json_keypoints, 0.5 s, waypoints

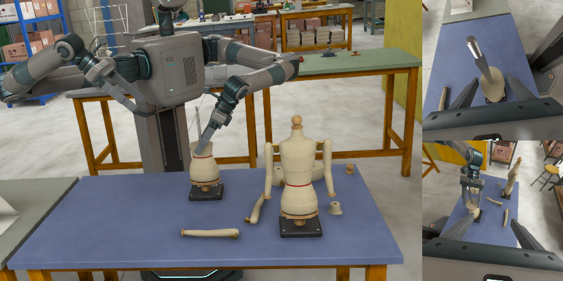R 453 -408 430, 43 51 -74, 77 -64 0, 108. L 457 -183 203, -41 -41 -81, -71 70 0, 83. Base. Camera 1615 -989 759, -75 56 -36, 62 77 -10
{"right": {"points": [401.0, -470.1, 519.0, 403.5, -367.3, 430.0, 501.6, -449.3, 429.9]}, "left": {"points": [506.3, -133.3, 300.4, 419.9, -146.4, 203.2, 493.2, -219.2, 202.8]}, "base": [0.0, 0.0, 0.000]}

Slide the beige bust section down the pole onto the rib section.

{"right": {"points": [401.1, -470.6, 518.9, 403.6, -367.8, 429.9, 501.8, -449.6, 430.0]}, "left": {"points": [558.1, -64.0, 338.3, 471.9, -77.3, 241.0, 545.3, -150.0, 240.8]}, "base": [0.1, 0.2, 0.000]}
